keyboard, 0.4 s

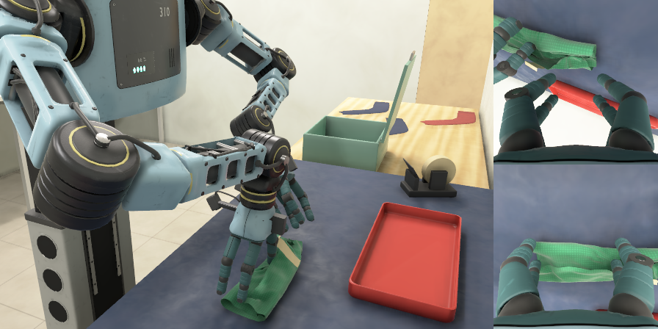R 6 453 670, -10 99 -1, 42 5 91, 112, tips 19 -64 131, 19 64 131, -19 65 131, -19 -65 131. L 103 422 808, 42 75 -52, 39 37 85, 58, tips 19 38 132, 19 -36 132, -19 -36 132, -19 36 132. Base. Camera 485, 0 35 94, 100 -1 0

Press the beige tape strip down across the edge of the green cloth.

L> d9 r3 w4 i5 e1 j3 z54 thumb 0 13 0 index 0 -13 0 middle 0 -12 0 ring 0 12 0
